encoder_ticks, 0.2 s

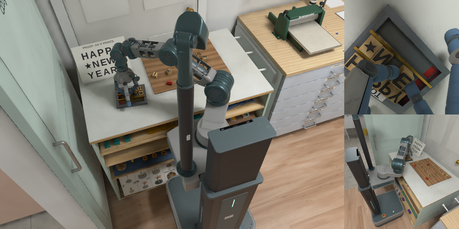R joints 31 -79 53 57 -16 72 -19, 499 313 46, -10 1 -99, 13 99 0, 18, tips 0 -18 156, 98 0 155, 0 19 157, -98 0 156. Torso joints 583. Base. Camera -624 350 1206, 60 -15 -78, -30 -95 -5
2402,1144,2655,2698,1863,2869,1833,18,0,-18,156,98,0,155,0,19,157,-98,0,156,583,0,0,2048

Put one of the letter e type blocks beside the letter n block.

2397,1158,2660,2698,1847,2865,1840,3,0,-5,149,97,0,155,0,-2,145,-97,0,156,583,0,0,2048
